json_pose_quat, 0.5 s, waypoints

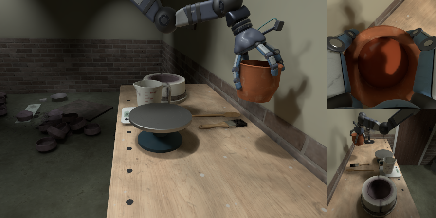R 327 511 1073, 39 38 -84, 8 -92 -38, 134, tips 0 -66 149, 63 1 146, 1 85 145, -79 -1 148. Base. Camera 928 92 1229, -91 15 -39, 16 99 3
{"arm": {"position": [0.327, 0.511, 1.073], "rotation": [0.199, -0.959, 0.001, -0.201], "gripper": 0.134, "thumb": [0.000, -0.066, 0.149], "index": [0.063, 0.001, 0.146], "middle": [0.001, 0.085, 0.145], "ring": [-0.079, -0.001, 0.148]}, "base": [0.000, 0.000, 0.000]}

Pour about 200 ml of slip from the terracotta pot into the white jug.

{"arm": {"position": [0.327, 0.512, 1.076], "rotation": [0.198, -0.959, 0.001, -0.201], "gripper": 0.119, "thumb": [0.000, -0.042, 0.149], "index": [0.016, -0.001, 0.138], "middle": [-0.002, 0.042, 0.150], "ring": [-0.032, 0.010, 0.150]}, "base": [-0.057, -0.094, -0.001]}
